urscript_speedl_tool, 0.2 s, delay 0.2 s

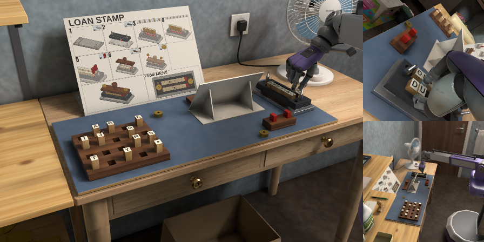R 370 503 1081, -12 99 4, -87 -8 -48, 0, tips 15 35 121, 16 65 123, 7 33 70, -8 29 64, -17 31 56. Base. Camera 566, 1 50 87, 100 -1 0

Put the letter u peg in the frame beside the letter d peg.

speedl(in_tool([-0.011, 0.045, -0.080, 0.01, -0.01, 0.17]), a=5)
rq_move(252)
set_thumb([-0.001, -0.006, 0.001])
set_index([-0.001, 0.008, -0.002])
set_middle([0.000, 0.000, 0.000])
set_ring([0.000, 0.000, 0.000])
set_little([0.000, 0.000, 0.000])
set_base([0.000, 0.000, 0.00])
